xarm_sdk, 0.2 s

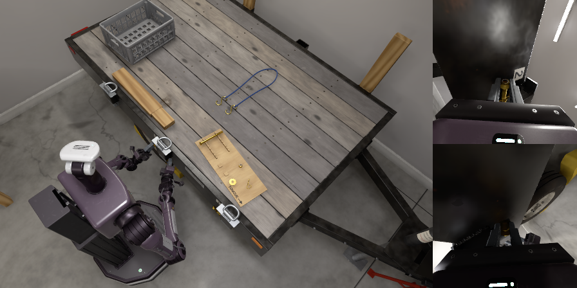R 439 109 638, 63 70 -34, -48 0 -88, 18. L 440 271 632, 80 -19 57, -58 -1 81, 18. Base. Camera 80 -594 2246, 36 33 -88, 73 -68 4
right.set_servo_cartesian([438.7, 109.0, 638.3, -111.3, 19.6, -49.2])
right.set_gripper_position(142)
left.set_servo_cartesian([439.7, 271.2, 632.2, 55.1, -6.5, 81.5])
left.set_gripper_position(140)
base.move(0.0, 0.0, 0.0)

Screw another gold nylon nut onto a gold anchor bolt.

right.set_servo_cartesian([438.8, 109.5, 637.6, -111.3, 19.6, -49.1])
right.set_gripper_position(3)
left.set_servo_cartesian([439.7, 271.8, 631.4, 55.3, -6.4, 81.2])
left.set_gripper_position(225)
base.move(0.1, 0.0, 0.0)
